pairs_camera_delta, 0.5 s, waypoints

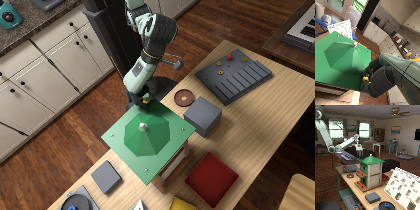R -43 -23 702, 18 50 85, -86 50 -12, 16, tips 22 38 148, 32 75 150, 7 72 149, -13 52 67. Base. Camera 915, -18 -50 -85

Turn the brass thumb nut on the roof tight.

position x=+0 y=+1 z=+0 rotation rx=-4.6 ry=-13.5 rz=-23.0 grip=+6 thumb thumb_x=-2 thumb_y=-4 thumb_z=+0 index index_x=+0 index_y=+4 index_z=+0 middle middle_x=+0 middle_y=+4 middle_z=+0 ring ring_x=+0 ring_y=+0 ring_z=+0 | base forward=+0 left=+0 turn_left=+0.0
